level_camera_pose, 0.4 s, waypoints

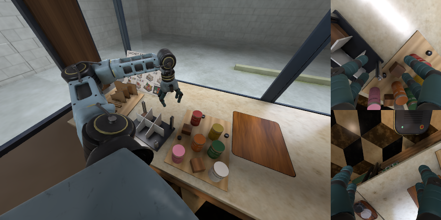R 427 235 -184, 0 100 0, -57 0 82, 112, tips 19 -66 131, 19 66 131, -19 66 131, -19 -66 131. L 29 387 459, 12 99 4, 96 -12 27, 62, tips 19 39 131, 19 -39 131, -19 -41 131, -19 39 131. Base. Head 55 45. Camera 568, 0 71 71, 100 0 0
R607559204500600500443500582112t500500500i500500500m500500500r500500500 L507597365512599504596488527062t500500500i500500500m500500500r500500500 B500500500 E500500

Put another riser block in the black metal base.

L531607346501600499594498466064i500499500m500501500r500501500
